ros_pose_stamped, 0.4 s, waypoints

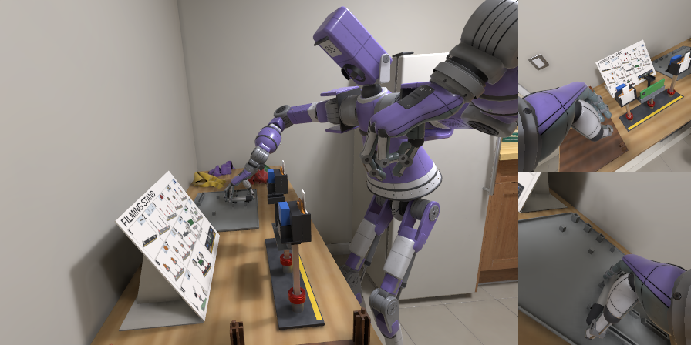R 457 -403 840, 0 -1 -100, 94 -35 0, 96, tips 16 -13 122, 21 96 127, 3 113 124, -12 100 121. L 533 452 1160, -13 -22 -97, -86 51 0, 13, tips 15 -33 124, 24 -60 126, 6 -61 125, -10 -40 66. Base. Camera 914 755 1283, -42 -87 -25, -89 45 -6
right_pose: {position: {x: 0.4566, y: -0.4032, z: 0.8402}, orientation: {x: 0.823, y: 0.568, z: -0.001, w: 0.002}}
right_gripper: {position: 0.0960}
right_thumb: {thumb_x: 0.0155, thumb_y: -0.0134, thumb_z: 0.1218}
right_index: {index_x: 0.0213, index_y: 0.0959, index_z: 0.1272}
right_middle: {middle_x: 0.0032, middle_y: 0.1125, middle_z: 0.1235}
right_ring: {ring_x: -0.0122, ring_y: 0.0997, ring_z: 0.1214}
left_pose: {position: {x: 0.5326, y: 0.4521, z: 1.1599}, orientation: {x: 0.493, y: -0.860, z: 0.065, w: 0.114}}
left_gripper: {position: 0.0127}
left_thumb: {thumb_x: 0.0152, thumb_y: -0.0329, thumb_z: 0.1240}
left_index: {index_x: 0.0238, index_y: -0.0604, index_z: 0.1256}
left_middle: {middle_x: 0.0059, middle_y: -0.0608, middle_z: 0.1252}
left_ring: {ring_x: -0.0100, ring_y: -0.0401, ring_z: 0.0660}
base: {forward: 0.0000, left: 0.0000, turn_left: 0.000}

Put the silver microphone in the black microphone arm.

right_pose: {position: {x: 0.4564, y: -0.4030, z: 0.8484}, orientation: {x: 0.823, y: 0.568, z: -0.001, w: 0.002}}
right_gripper: {position: 0.0875}
right_thumb: {thumb_x: 0.0145, thumb_y: -0.0014, thumb_z: 0.1241}
right_index: {index_x: 0.0203, index_y: 0.0984, index_z: 0.1270}
right_middle: {middle_x: 0.0049, middle_y: 0.0985, middle_z: 0.1265}
right_ring: {ring_x: -0.0122, ring_y: 0.0993, ring_z: 0.1214}
left_pose: {position: {x: 0.5322, y: 0.4528, z: 1.1599}, orientation: {x: 0.493, y: -0.860, z: 0.065, w: 0.114}}
left_gripper: {position: 0.0124}
left_thumb: {thumb_x: 0.0152, thumb_y: -0.0334, thumb_z: 0.1250}
left_index: {index_x: 0.0238, index_y: -0.0610, index_z: 0.1257}
left_ring: {ring_x: -0.0100, ring_y: -0.0401, ring_z: 0.0661}
base: {forward: -0.0002, left: -0.0002, turn_left: 0.000}
